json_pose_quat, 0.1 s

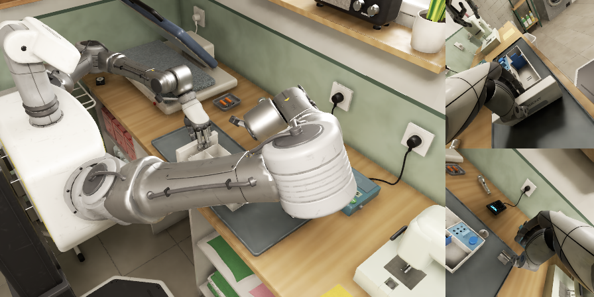R 525 -240 239, 0 1 -100, 98 18 0, 32, tips 15 27 134, 25 74 135, 7 75 135, -11 44 71. L 500 113 80, 1 -2 -100, 0 100 -2, 28, tips 15 -28 134, 25 -73 136, 6 -72 135, -11 -44 69. Camera -45 -727 938, 46 59 -66, 78 -62 -1
{"right": {"position": [0.525, -0.240, 0.239], "rotation": [0.001, -0.639, -0.769, -0.004], "gripper": 0.032, "thumb": [0.015, 0.027, 0.134], "index": [0.025, 0.074, 0.135], "middle": [0.007, 0.075, 0.135], "ring": [-0.011, 0.044, 0.071]}, "left": {"position": [0.500, 0.113, 0.080], "rotation": [0.004, -0.002, 1.000, -0.008], "gripper": 0.028, "thumb": [0.015, -0.028, 0.134], "index": [0.025, -0.073, 0.136], "middle": [0.006, -0.072, 0.135], "ring": [-0.011, -0.044, 0.069]}}

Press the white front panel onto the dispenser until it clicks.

{"right": {"thumb": [0.015, 0.026, 0.134], "middle": [0.007, 0.075, 0.136]}, "left": {"position": [0.499, 0.117, 0.106], "ring": [-0.011, -0.044, 0.071]}}
